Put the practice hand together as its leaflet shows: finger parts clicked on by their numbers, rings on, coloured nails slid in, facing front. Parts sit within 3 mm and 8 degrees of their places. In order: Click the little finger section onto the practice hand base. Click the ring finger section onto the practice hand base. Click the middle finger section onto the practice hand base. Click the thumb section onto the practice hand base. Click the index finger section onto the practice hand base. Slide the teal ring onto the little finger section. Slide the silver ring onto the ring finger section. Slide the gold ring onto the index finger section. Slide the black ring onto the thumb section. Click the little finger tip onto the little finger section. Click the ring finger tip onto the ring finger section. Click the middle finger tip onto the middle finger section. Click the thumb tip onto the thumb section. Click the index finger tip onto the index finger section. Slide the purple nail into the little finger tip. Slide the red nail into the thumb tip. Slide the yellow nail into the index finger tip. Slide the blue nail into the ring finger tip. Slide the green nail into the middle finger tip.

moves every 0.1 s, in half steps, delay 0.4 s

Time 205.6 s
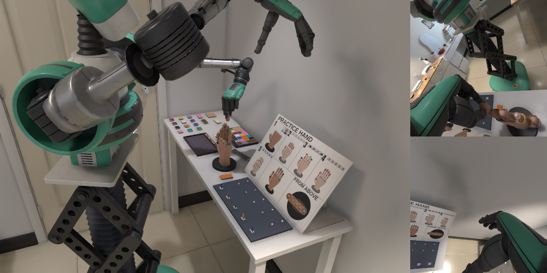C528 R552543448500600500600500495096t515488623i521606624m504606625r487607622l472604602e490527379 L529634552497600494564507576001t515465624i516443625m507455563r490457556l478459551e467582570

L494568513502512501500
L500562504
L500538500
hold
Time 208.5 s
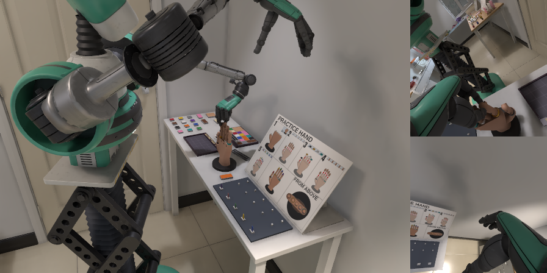C528 R551543448500600500600500495096t515488623i521606624m504606625r487607622l472604602e490527379 L524650562493600496589508545001t515465624i516443625m507455563r490457556l478459551e474578567

L501502503
L501496503
L500490500
L500490500
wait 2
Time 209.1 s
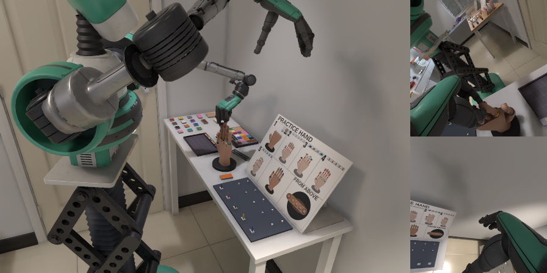C528 R551543448500600500600500495096t515488623i521606624m504606625r487607622l472604602e490527379 L524650562493600496589508545001t515465624i516443625m507455563r490457556l478459551e474578567

Lt501490497i502511497
Lt500497499i500504499
Lt500501500i500499500
Lt500501500
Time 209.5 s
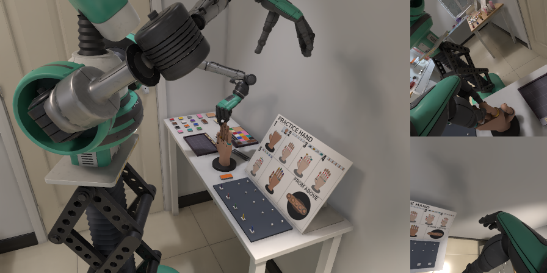C528 R552543448500600500600500495096t515488623i521606624m504606625r487607622l472604602e490527379 L525649562493600496589508545001t515465624i516442625m507455563r490457556l478459551e474578568

Lt500502500i500498500
Lt500502500i499498500
Lt500506500i499494500m500500502r500501501l500501501
Lr500501502l500501504
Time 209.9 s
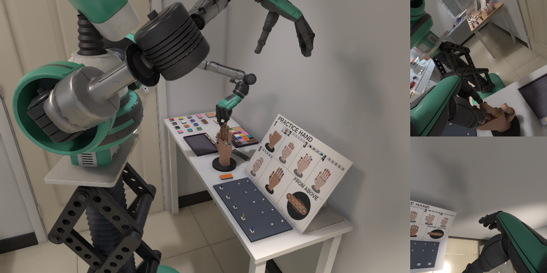C528 R552543448500600500600500495096t515488623i521606624m504606625r487607622l472604602e490527379 L525649562493600496589508545003t515466624i516441626m507455563r490457556l478459551e474578568

Lm500501507r500502506l500501503
Li500498500m500501504r500501504l501501506
Li500499500m500501507r501503504
Lm499500505r500502503l501501504
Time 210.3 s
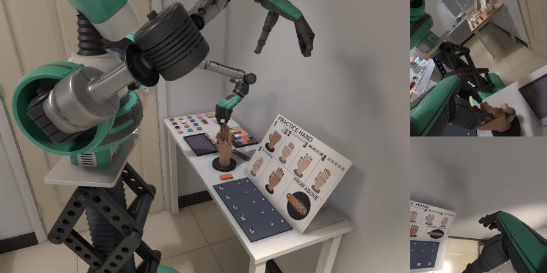C528 R552543448500600500600500495096t515488623i521606624m504606625r487607622l472604602e490527379 L525648562493600496589508545007t515469624i515439625m507455563r490457556l478459551e474577568

Lm499500505r500501503
hold
Ll500500501
Lm500500501r500499501
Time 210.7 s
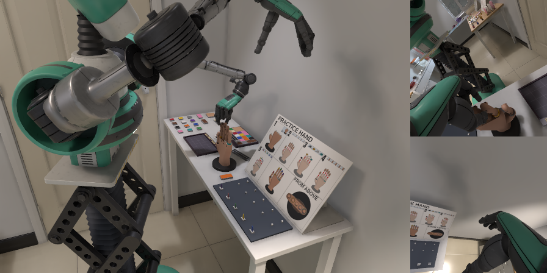C528 R552543448500600500600500495096t515488623i521606624m504606625r487607622l472604602e490527379 L525649562493600496589508545012t515473624i515434625m507456569r490460561l478461557e474577568

L499488497500496500500r500499501
L500468493500490500500r500499501
L498454482500472500500t500495500i500505500r500500501
L497452467500450500500t501496499i501505499
L495460456501432498500t500498500i500502500
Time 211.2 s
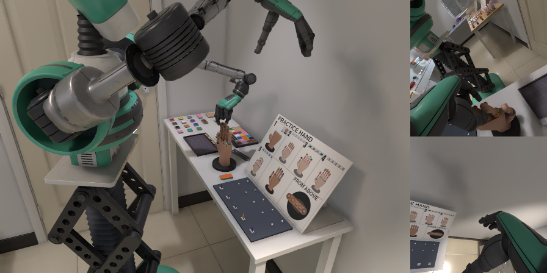C528 R552543448500600500600500495096t515488623i521606624m504606625r487607622l472604602e490527379 L525649562493600496589508545012t515473624i515434625m506457574r490460565l478461560e474578568

L496472452501424498500t500499500i500502500
L494484451500422500500t500494499i500506499m500500499r500499499l501500499
L497492450500422500500t500500501i499500500m500500501r500499500l501500500
L497500450500422500500t501495499i501505499m500500499l501500499
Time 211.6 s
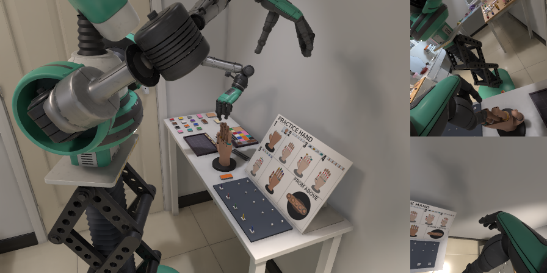C528 R552543448500600500600500495096t515488623i521606624m504606625r487607622l472604602e490527379 L525640557495600495575507566007t515469624i516438625m506457574r490460566l478461560e469575570

L498506448500420500500t500502501i500497501m500500501r500500501l500500501
L495510449500420500500
L495514449501422498500
L495518449501422498500t500501500
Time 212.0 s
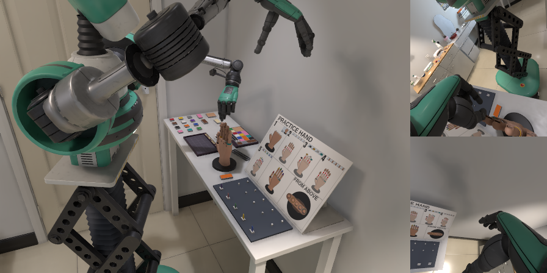C528 R552543448500600500600500495096t515488623i521606624m504606625r487607622l472604602e490527379 L524638548498600495532505595003t515467624i516440625m506457574r490459565l479461559e457572576

L497522450501422498500e449484505
L497524453500424500500e462490504
L498526456500430500500
L497524457500436500500
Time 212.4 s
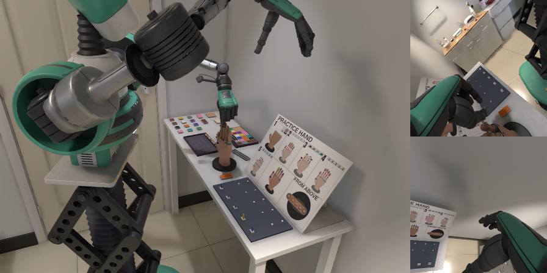C528 R552543448500600500600500495096t515488623i521606624m504606625r487607622l472604602e490527379 L523640538501600497479503598005t515468625i516439626m506457575r490460566l479461560e444567579

L495530461500444500500
L498528463501448498500
L500528464500450500500
L498532463500448500500
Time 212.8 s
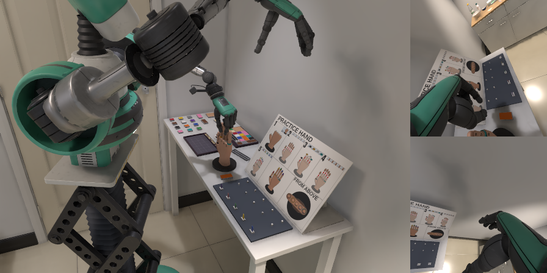C528 R552543448500600500600500495096t515488623i521606624m504606625r487607622l472604602e490527379 L523645529501600499434502575005t515468624i516439626m506457575r490460566l479461560e437564579

L498536463502444501500
L498542463502440501500
L500556460502434501500
L499572457500430500500
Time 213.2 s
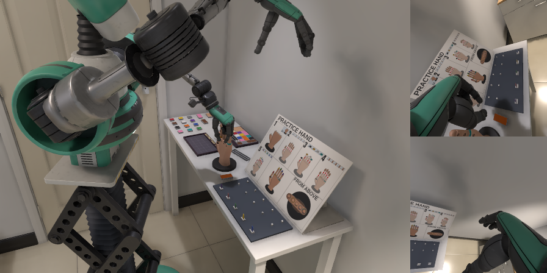C528 R552543448500600500600500495096t515488623i521606624m504606625r487607622l472604602e490527379 L522651521501600500412501547005t515468624i516439626m506457575r490460566l479461560e438565579

L499586457500430500500
L499596461500438500500
L500600471502454501500e571578449
L498594482502468501500e552564453
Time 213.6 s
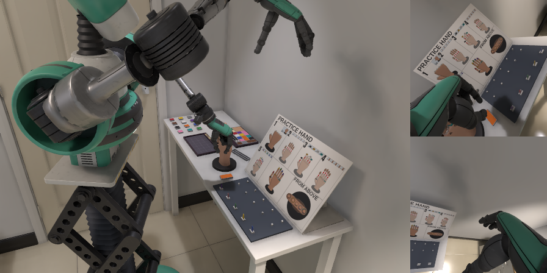C528 R552543448500600500600500495096t515488623i521606624m504606625r487607622l472604602e490527379 L522660513500600500400500506005t515468624i516439626m506457575r490460566l479461560e448572578

L498574492502482501500e532544466
L497554498
L500526500500498500500
hold
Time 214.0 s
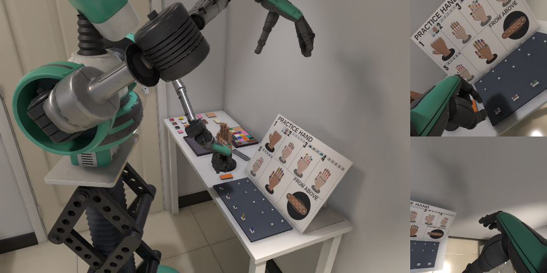C528 R552543448500600500600500495096t515488623i521606624m504606625r487607622l472604602e490527379 L522679506500600500405500469005t515468624i516439626m506457575r490460566l479461560e465588569

L500500500
hold
hold
L500504500
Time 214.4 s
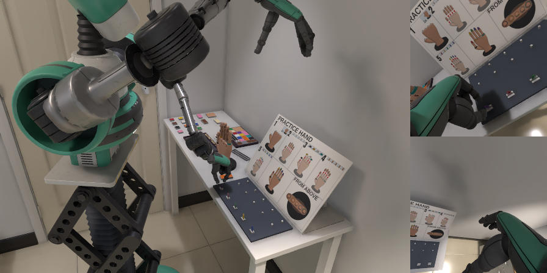C528 R552543448500600500600500495096t515488623i521606624m504606625r487607622l472604602e490527379 L522688505500600500407500464005t515468624i516439626m506457575r490460566l479461560e469595564

L502510501
L502516501
L502516501
L500514500
L500508500
L498504499
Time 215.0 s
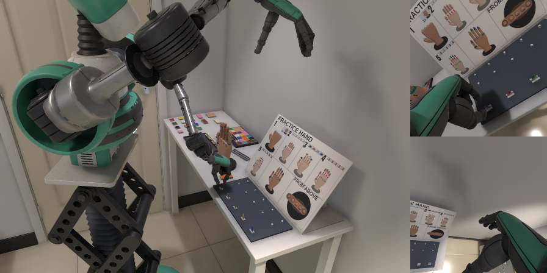C528 R552543448500600500600500495096t515488623i521606624m504606625r487607622l472604602e490527379 L522689506500600500407500464005t515468624i516439626m506457575r490460566l479461560e469595564

hold
L500500500
Lt500499500i500502500
Lt500495500i500505500
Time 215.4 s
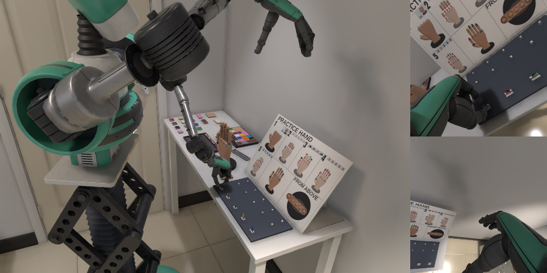C528 R552543448500600500600500495096t515488623i521606624m504606625r487607622l472604602e490527379 L522692506500600500407500464005t515468624i516439626m506457575r490460566l479461560e470597563

Li500506500
Lt500495500i501506500
Lt500496500i501506500
Lt500496500i501505499
Lt500496500i500504499
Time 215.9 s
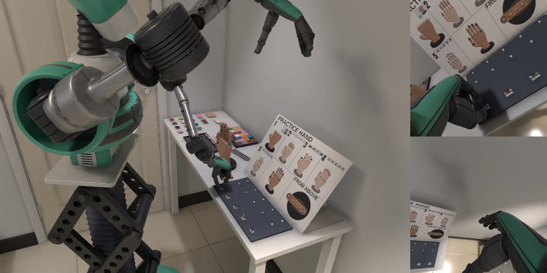C528 R552543448500600500600500495096t515488623i521606624m504606625r487607622l472604602e490527379 L522692506500600500407500464004t515468624i516439626m506457575r490460566l479461560e470597563

L500496500t500499499l500500499
L500492500t500495498i501507498m500500498r500500499
L500484500t501492497i502511497m500500497r500500497l501500497
L498480499m500500497
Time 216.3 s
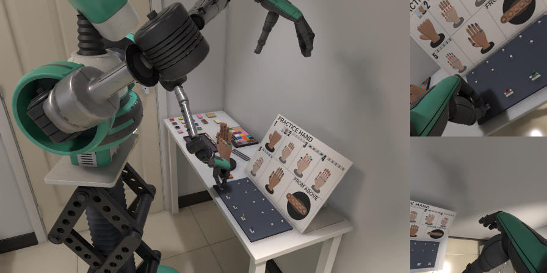C528 R552543448500600500600500495096t515488623i521606624m504606625r487607622l472604602e490527379 L522692506500600500407500464000t515462625i517447626m506457575r490460566l479461560e470597563

L498484499t501491497m500500497r500500497l501499497
L500492500i501508497m500500497r500500497l501500497
Lm500500497
Lm500500497r500500497l500500498
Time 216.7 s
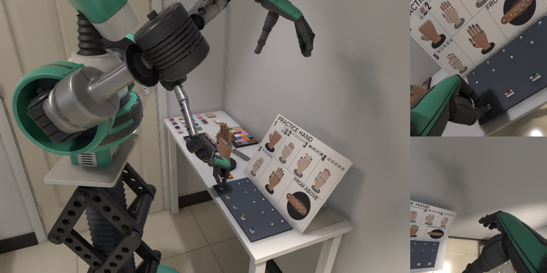C528 R552543448500600500600500495096t515488623i521606624m504606625r487607622l472604602e490527379 L522691506500600500407500464000t515461624i517448626m506457573r490460565l479461559e469596564

hold
L500494500m500500497r500500497l500500498
L501476503
L502452508m500500497r500499498l500499498
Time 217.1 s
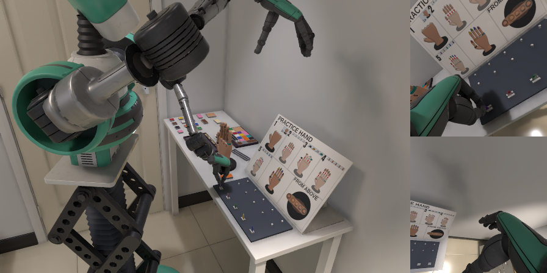C528 R552543448500600500600500495096t515488623i521606624m504606625r487607622l472604602e490527379 L522689506500600500407500464000t515461624i517449626m506456570r490460562l479460556e469595564

L505428522502498497500
L507414538503494495500m500499498r499499499l500499499
L508408553503492492500
L511410564503490492500m500499498r499499499l500499499
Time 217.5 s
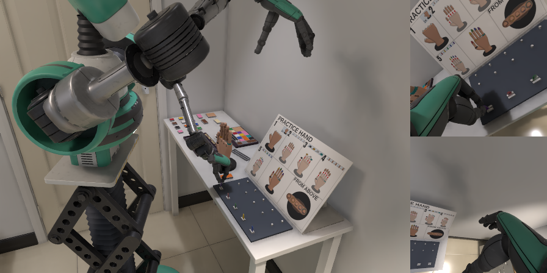C528 R552543448500600500600500495096t515488623i521606624m504606625r487607622l472604602e490527379 L522687506500600500407500464000t515461624i517449626m506456566r490460558l479461553e469595565

L514414571504488491500
L513418575504488491500
L514422578505488489500r500498499
L514428581507488490500
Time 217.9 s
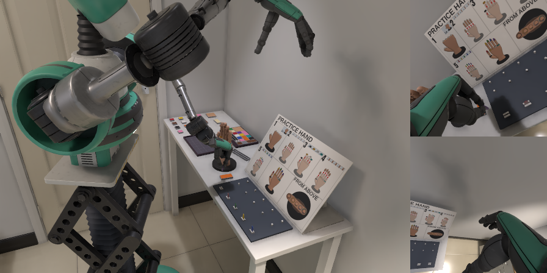C528 R552543448500600500600500495096t515488623i521606624m504606625r487607622l472604602e490527379 L523671513503600502408503460000t515461624i517449626m506456564r490459557l478459552e463586571

L515438579507488490500
L514450571505488492500
L512468555503490492500
L508484539503494495500
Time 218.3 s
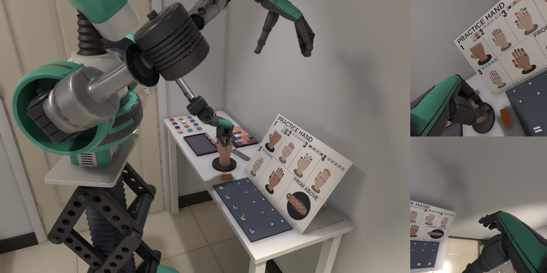C528 R552543448500600500600500495096t515488623i521606624m504606625r487607622l472604602e490527379 L526656526509600504412510454000t515461624i517449626m506455562r490458557l478458551e451574577

L504494519
L501498506
hold
hold
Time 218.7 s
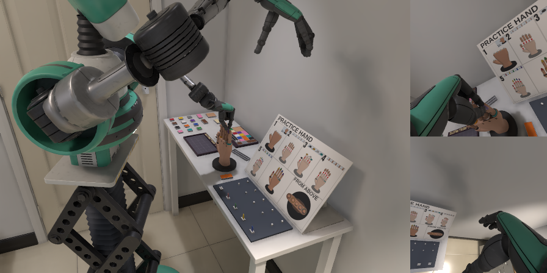C528 R552543448500600500600500495096t515488623i521606624m504606625r487607622l472604602e490527379 L529644542515598509417518447000t515461624i517449626m506455562r490457556l478458551e443567579

L497504501
L496508502
L496508502
L499506502
hold
